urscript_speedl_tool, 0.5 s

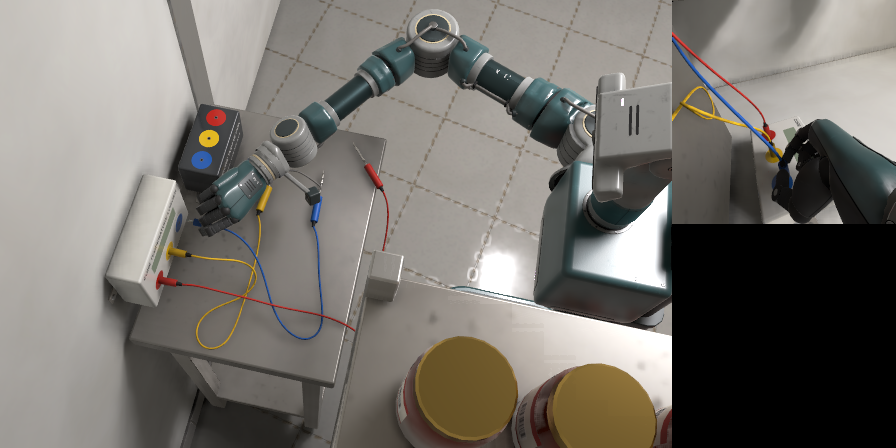R -202 1107 492, -80 55 -25, -14 -58 -81, 2, tips 17 34 106, 19 58 108, 7 45 65, -10 42 57, -22 42 52. Base. Camera 1211, 3 91 41, 100 -3 0

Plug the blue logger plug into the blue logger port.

speedl(in_tool([-0.009, -0.001, 0.030, 0.01, 0.02, 0.01]), a=5)
rq_move(255)
set_thumb([0.000, 0.000, 0.000])
set_index([0.000, 0.000, 0.000])
set_middle([0.000, 0.000, 0.000])
set_ring([0.000, 0.000, 0.000])
set_little([0.000, 0.000, 0.000])
set_base([0.000, 0.000, 0.000])
